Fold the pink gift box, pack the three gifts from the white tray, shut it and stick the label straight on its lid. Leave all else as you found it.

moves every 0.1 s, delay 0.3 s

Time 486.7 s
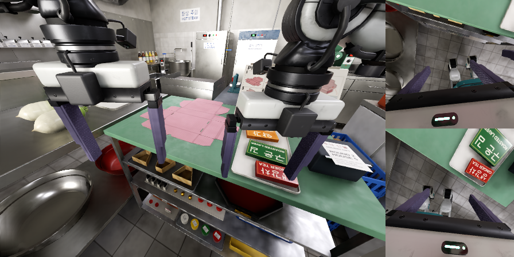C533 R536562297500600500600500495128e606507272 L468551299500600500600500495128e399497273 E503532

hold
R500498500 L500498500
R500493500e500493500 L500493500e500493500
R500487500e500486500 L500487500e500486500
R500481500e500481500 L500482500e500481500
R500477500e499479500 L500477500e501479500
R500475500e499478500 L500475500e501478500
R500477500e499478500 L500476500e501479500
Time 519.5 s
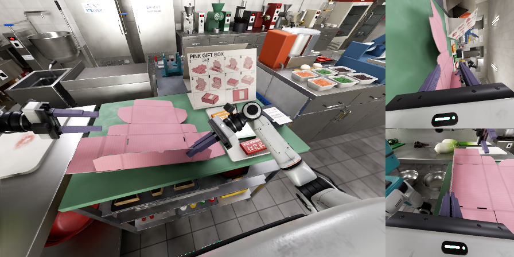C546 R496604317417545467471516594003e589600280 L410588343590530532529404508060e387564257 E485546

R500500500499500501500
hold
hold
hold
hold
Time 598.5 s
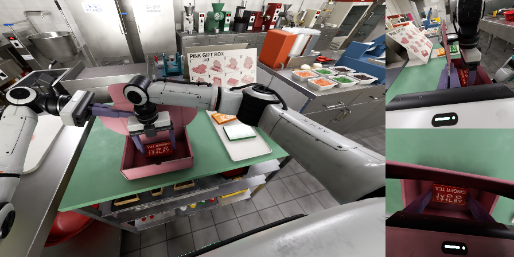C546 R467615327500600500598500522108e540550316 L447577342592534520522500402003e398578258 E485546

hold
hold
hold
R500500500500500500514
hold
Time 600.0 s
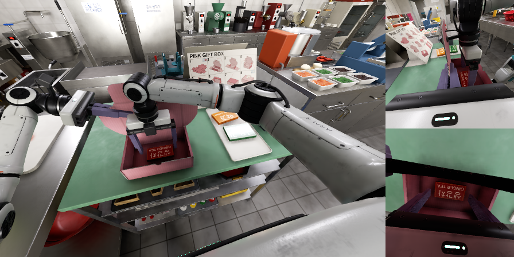C546 R467608327500600500597500522122e541549316 L447577342592534520522500402003e398578258 E485546

R558495511e552498504
R560500512
R560500512
R561500513
R557500513499496499484
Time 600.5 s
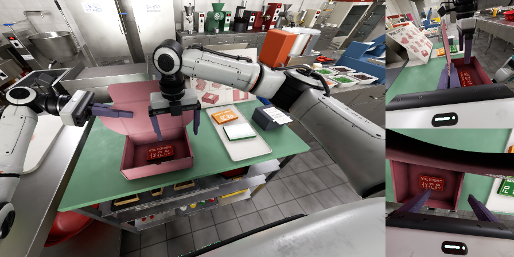C546 R491594331499600501598501522122e561542319 L447577342592534520522500402003e398578258 E485546

R548499513499489499500
R537499512500481499500
R528500511500474499500
R522500511500470499500e514495494
R520499511500468499500
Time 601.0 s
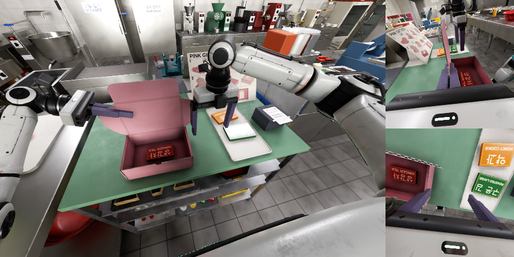C546 R520594338499600500594501534122e588543314 L447577342592534520522500402003e398578258 E485546

R521499512500467499500
R521499512500467500500
R520500512500467500500
R520500511501467500500
R520500511501467500500
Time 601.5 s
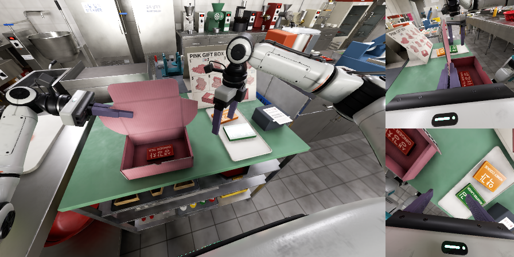C546 R533593344500600499559500581106e597542310 L447577342592534520522500402003e398578258 E485546

R520501511500468500500
R521505512500470499500
R524512513500475499500
R526524515500483500500e511505492
R529537516501492500500e513507490
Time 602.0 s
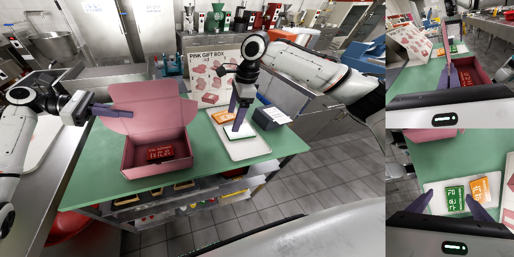C546 R544594351500600500501500600106e602542307 L447577342592534520522500402003e398578258 E485546

R524535513
R512518506
hold
hold
hold
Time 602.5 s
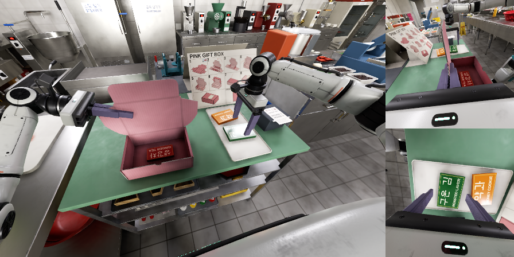C546 R557609358500600500480500598106e607546303 L447577342592534520522500402003e398578258 E485546

hold
R503508502
R505517502
R504521501
R502519501
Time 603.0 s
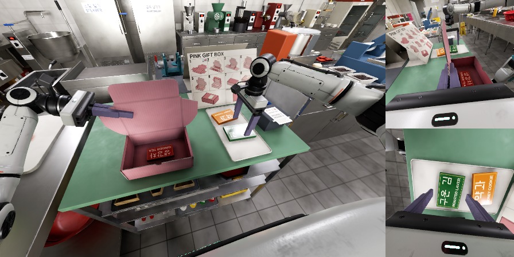C546 R557609358500600500480500598106e608546302 L447577342592534520522500402003e398578258 E485546

R500515500
R500509500
R500504500
hold
hold
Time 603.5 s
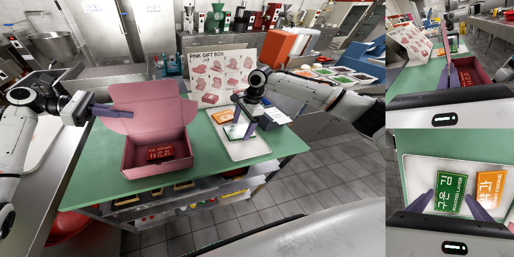C546 R559618358500600500480500598106e608550302 L447577342592534520522500402003e398578258 E485546

R500500500500500500473
hold
hold
hold
hold
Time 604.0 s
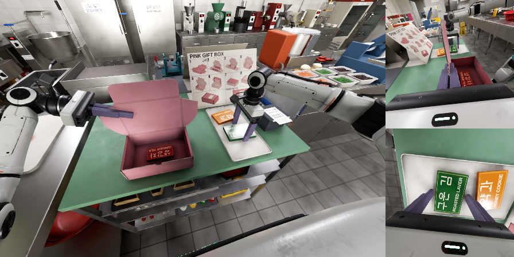C546 R559619358500600500480500598106e608550302 L447577342592534520522500402003e398578258 E485546

hold
hold
hold
R496476498
R491454495
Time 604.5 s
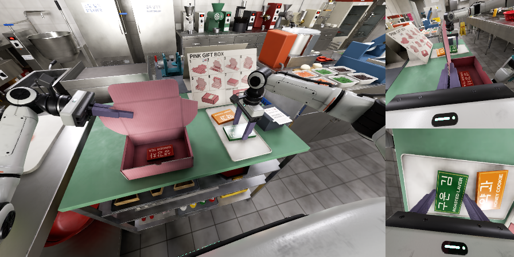C546 R559619358500600500480500598087e608550302 L447577342592534520522500402003e398578258 E485546

R478451489
R465461483499500500500
R457470480e481489514
R453477477e476490516
R451487476e475495515
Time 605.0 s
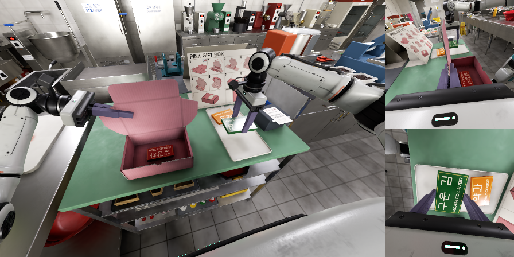C546 R552602355500600501480499598087e607546303 L447577342592534520522500402003e398578258 E485546

R450495476500499500500
R449499475
R448500475500499501500
R448501476499499501500
R447501478499499501500
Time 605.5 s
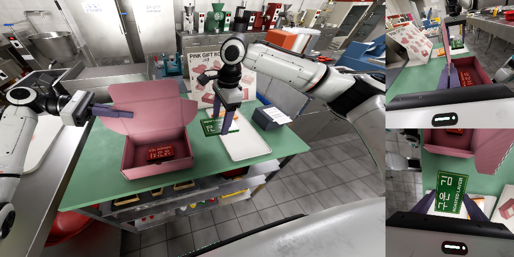C546 R525594342501600500480500598087e594542311 L447577342592534520522500402003e398578258 E485546

R446502481e455497509
R446502484
R445501488
R445503490
R448510491
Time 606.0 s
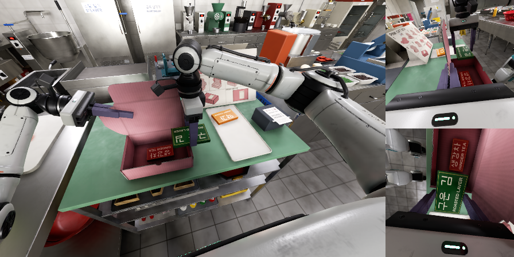C546 R496594330501600499478501598087e571542318 L447577342592534520522500402003e398578258 E485546

R454519493
R471536496
R489547499e493520497
R498537501
R501519501
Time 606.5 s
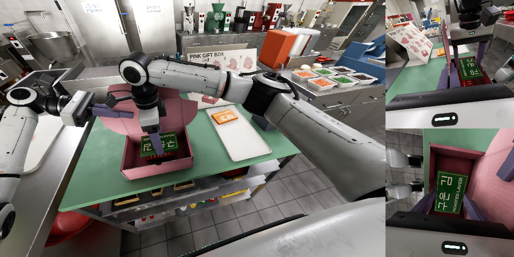C546 R468601325501600499478501598087e543543317 L447577342592534520522500402003e398579258 E485546

R501508500
R500505500
hold
hold
hold
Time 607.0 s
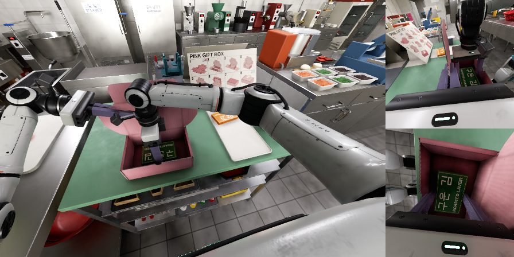C546 R467614325500600500479500598087e542550316 L447577342592534520522500402003e398578258 E485546

R501500500500499500513
hold
R500500500
hold
hold
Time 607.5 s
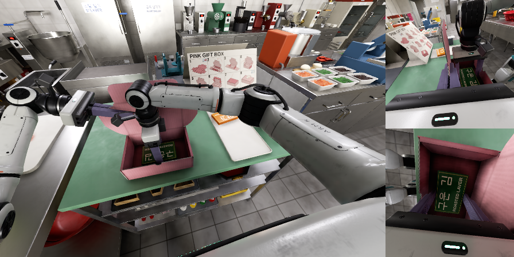C546 R467615325500600500478500597087e542550316 L447577342592534520522500402003e398578258 E485546

hold
R500486499
R501461498
R511451500
R528459503
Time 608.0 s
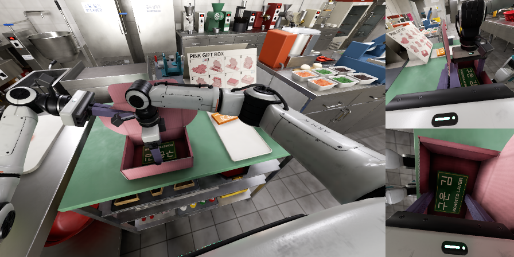C546 R467615325500600500478501597100e542550316 L447577342592534520522500402003e398578258 E485546

R544474508
R554488511e550496505
R559497512e556500501
R560499512e554502497
R559500513e552501493
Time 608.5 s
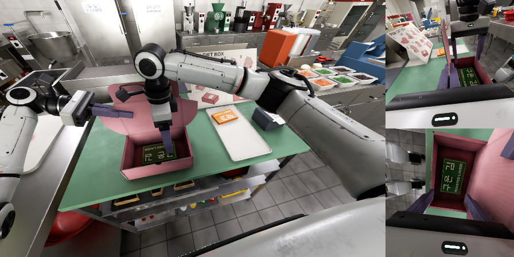C546 R481595327499600500478500597100e552542318 L447577342592534520522500402003e398578258 E485546

R558500514
R554499520500499499497
R546499532500497499500
R537499544500494499500
R530499551500493499500
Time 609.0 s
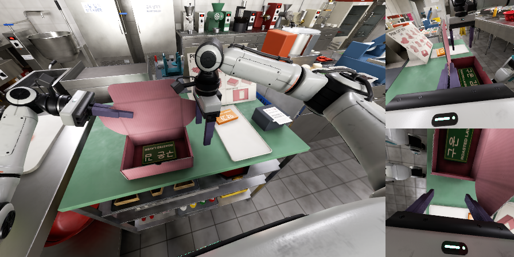C546 R513594335499600500477500597100e582543316 L447577342592534520522500402003e398578258 E485546

R526499554500492499500
R525499555501492500500
R524505553501493500500
R523516551502494500500e482497507
R521528547
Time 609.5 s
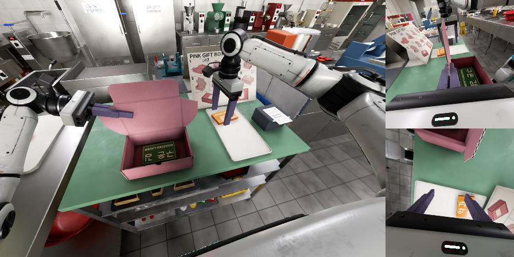C546 R532593360500600498465501594097e589542313 L447577342592534520522500402003e398578258 E485546

R519537542502499499500
R513533530
R505516514
R500504504
hold
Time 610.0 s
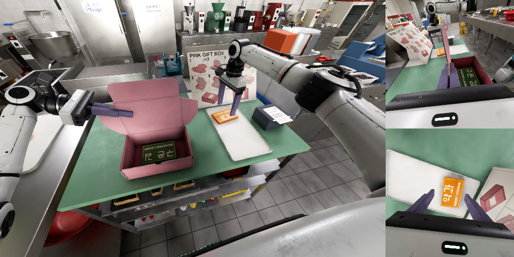C546 R544606385500600498459501591097e577542317 L447576342592534520522500402003e398578258 E485546

hold
R500500500
R500501500
R502508501
R503516502
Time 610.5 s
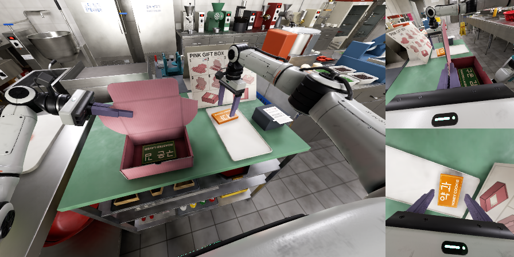C546 R545608387500600500459500591097e574543318 L447576342592534520522500402003e398578258 E485546

R502520502
R501520501
R500515500
R500509500
hold
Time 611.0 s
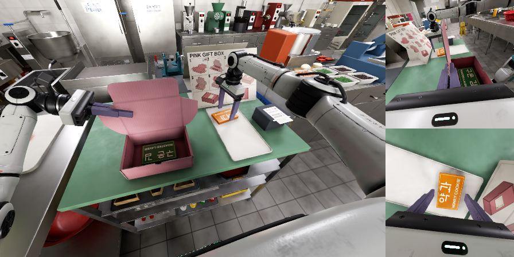C546 R546615387500600500459500591097e573546318 L447576342592534520522500402003e398578258 E485546

R500501500
R500500500500500500474
hold
hold
hold
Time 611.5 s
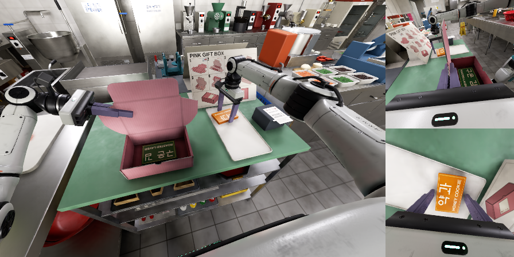C546 R546618387500600500459500591097e573548317 L447576342592534520522500402003e398578258 E485546

hold
hold
hold
hold
R499477497
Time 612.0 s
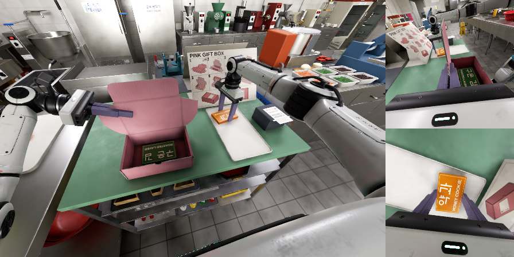C546 R546618387500600500459500591079e573548317 L447576342592534520522500402003e398578258 E485546

R496455492
R489450480e520479497
R483460467e525485494
R480470460499501500500e522492494
R477478455498502500500e518496494
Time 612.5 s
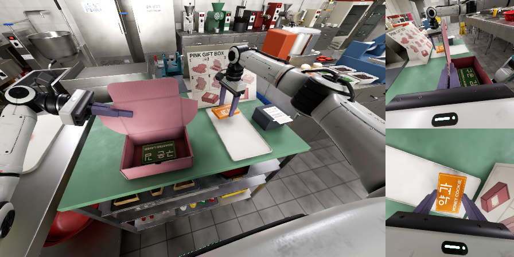C546 R544606385500600501459499591079e576545317 L447576342592534520522500402003e398578258 E485546

R475487452499505500500e516499494
R474495450499507500500
R474498450498508501500
R473500451498508501500
R470502453498508500500
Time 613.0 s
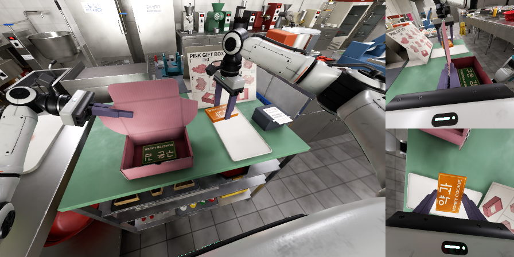C546 R532593362501600502464499593079e588540314 L447577342592534520522500402003e398578258 E485546

R465502456499507500500
R458502465499504501500
R451501475499502501500e461499511
R447501484e455497510
R445501488e450495508
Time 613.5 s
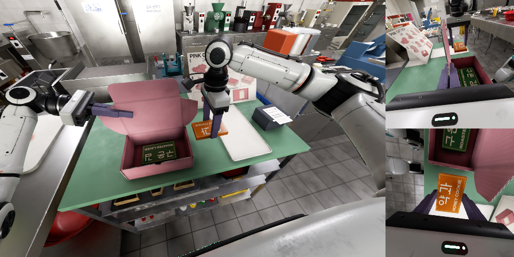C546 R515594337501600501477499597079e586543314 L447577342592534520522500402003e398578258 E485546

R445502489
R445501490
R446502490
R450509491
R466527494
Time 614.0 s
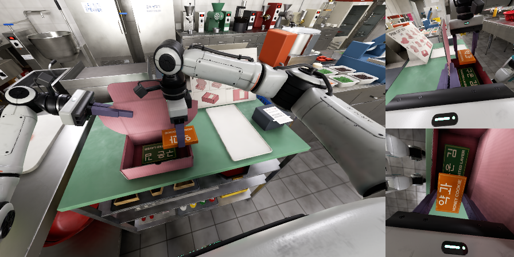C546 R486594328501600500478501598079e561541319 L447576342592534520522500402003e398578258 E485546

R484542497
R495534500
R499518500
R500508500
R501505500
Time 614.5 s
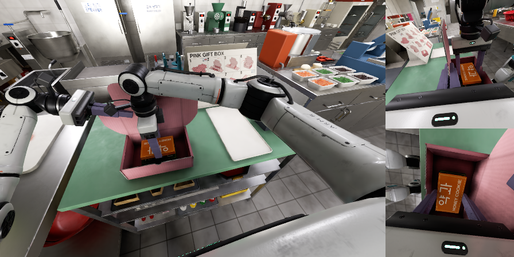C546 R467607325500600500478500598079e541546316 L447576342592534520522500402003e398578258 E485546

hold
R500500500
hold
hold
R500500500500500500513
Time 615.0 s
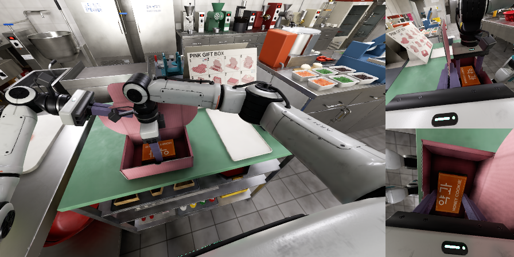C546 R467611325500600500478500598079e542549316 L447576342592534520522500402003e398578258 E485546

hold
hold
hold
hold
hold
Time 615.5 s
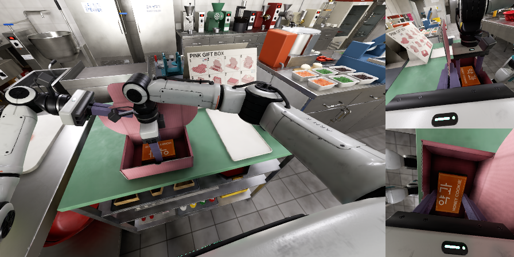C546 R467611325500600500478500598079e542549316 L447576342592534520522500402003e398578258 E485546

R500497500
R501481499e500488501
R501464497500500500478e500478502
R504462498499505501500
R507470499498511502500
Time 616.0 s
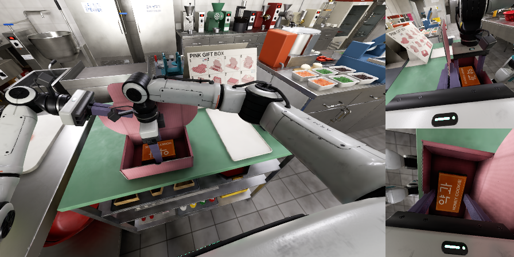C546 R467609325500600500478500598092e542549316 L447576342592534520522500402003e398578258 E485546

R509481500497519504500
R509490500496526506500
R510494500496528507500
R511495500496528507500
R512495501495528507500
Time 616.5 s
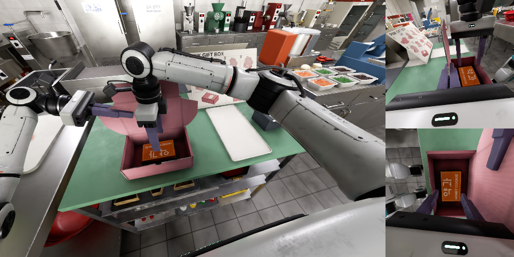C546 R470594324495600498500502600070e546542318 L447577342592534520522500402003e398578258 E485546

R512495502495528507500
R512495502496528507500e528504499
R511495502496528507500e528503498
R511495502495528506500
R512495504496526507480
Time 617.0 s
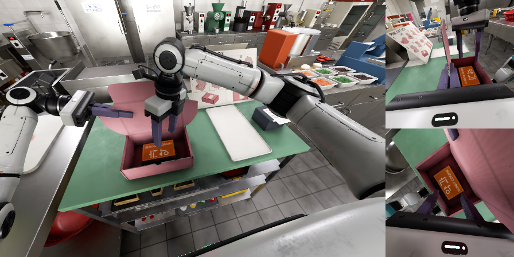C546 R477591325479598497551513585070e561546319 L447577342592534520522500402003e398578258 E485546

R516493506498514510500
R522492508501500513500
R525490511503487515500
R527490512506480516500
R528489512507477517500
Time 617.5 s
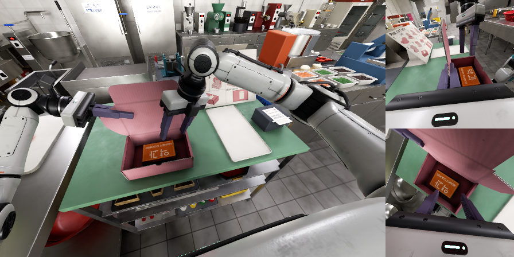C546 R484588327463593503576528559067e577550316 L447578342592534520522500402003e398579258 E485546

R529489512507477517500
R528489513507477518500
R526489513507478518500
R522490518511482518500
R516492524515486519500
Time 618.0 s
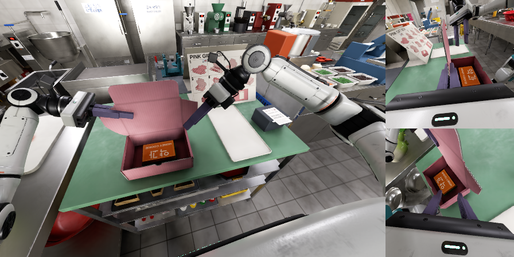C546 R500582334436577493537539585050e602556305 L447578342592534520522500402003e398579258 E485546

R511493528518489520500
R508493531519491521500
R506493532518493521500
R503494533516495518500
R494498536510499511500e479508514
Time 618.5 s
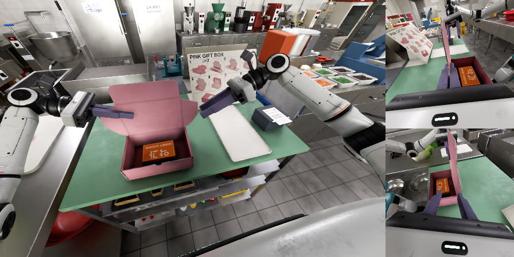C546 R509577346415552488498520598050e609563297 L447578342592534520522500402003e398579258 E485546

R484501537504504504503e476500519
R472501525501505500500
R465501506
R473501482500499499500
R484500464500494500500
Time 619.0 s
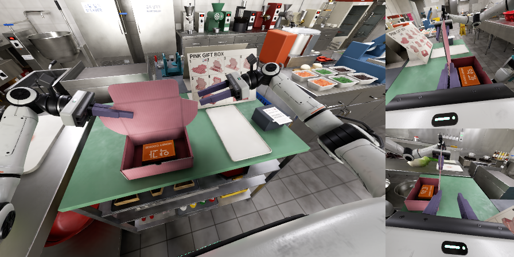C546 R506575365406533494493500600050e600569301 L447577341592534520522500402003e398579258 E485546

R482500460500490500500
R471500463500487500488
R465500473500490500500e483502509
R467500484500496500477
R469499493
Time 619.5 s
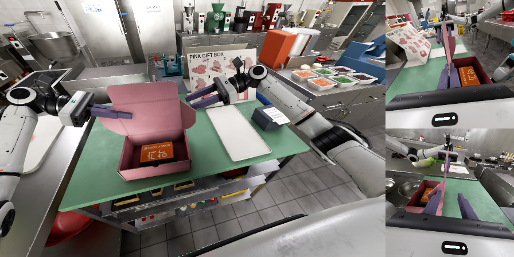C546 R493576353407534485484500599053e596571302 L446577341592534518519500402003e398578259 E485546

R470499498499500501493
R471500499498501506500
R473502497498501511496
R476503496497500512500
R480502497497500510479
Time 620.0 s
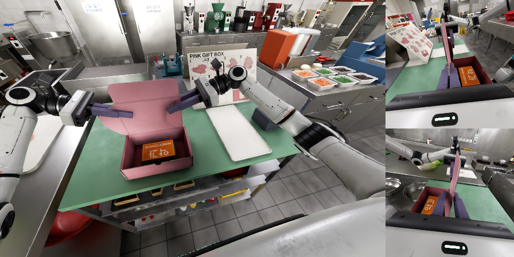C546 R476575347408532478477500597024e587572306 L446577342592534521522500402003e398578258 E485546

R489501498499501506500
R495501499
hold
hold
hold
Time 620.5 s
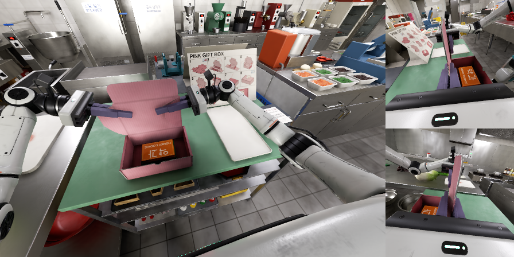C546 R467576346404516478478500598011e579581304 L446577342591534521523500403003e397578258 E485546

L504500499500501500521
hold
hold
hold
hold
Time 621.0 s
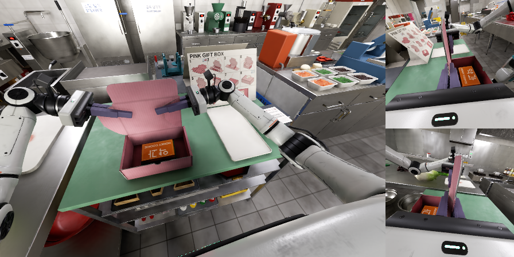C546 R467576346404517478478500597011e579581304 L446577342592534521523500403003e397578258 E485546

hold
L486499498
L462498492
L445497488
L441496487
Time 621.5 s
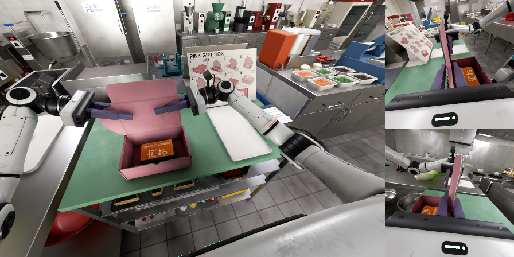C546 R466576346404516478478500598011e579581304 L446577341592534520522500402024e398578258 E485546

L445497492500498500516
L451498500500494500500
L467499514500491500529
R500501500 L488499528500488501500
L507500527500490501500
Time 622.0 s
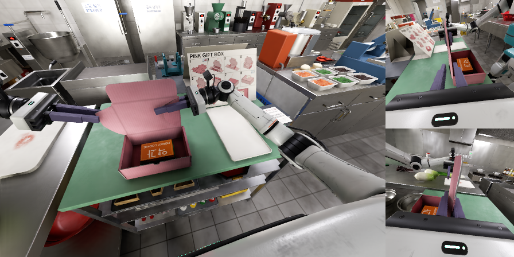C546 R466576346404516478478500598011e579581304 L418575336591534523524500403024e390570256 E485546

L521501511
L526501492500502500500
L525500478500506500500e498516485
L527500476500509500500e499512489
L534500482500511499500e505508500
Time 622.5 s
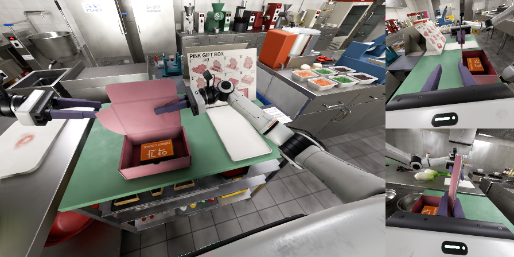C546 R466576345404516478478500598011e579581304 L418575345587534535537500407053e390570256 E485546

L537500491500510499488
L535500498
L531500504499502500478
L528500511
L519499512500500500473
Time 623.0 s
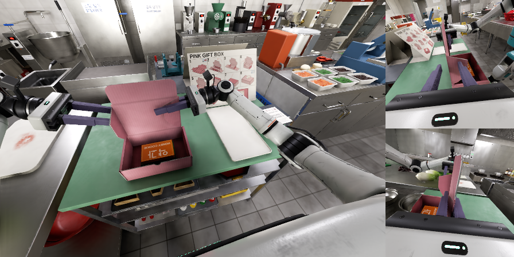C546 R466576345404516477477500597011e578581304 L434575336592534521523501403053e392576253 E485546

L507500508
L500500503500500499493
L499500501500500500494
L500500500500500500500
hold
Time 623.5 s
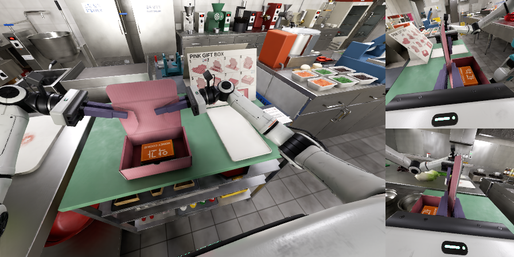C546 R467576345404516478477500597011e579581304 L443575340592534521522500402009e396577257 E485546

hold
hold
hold
hold
hold
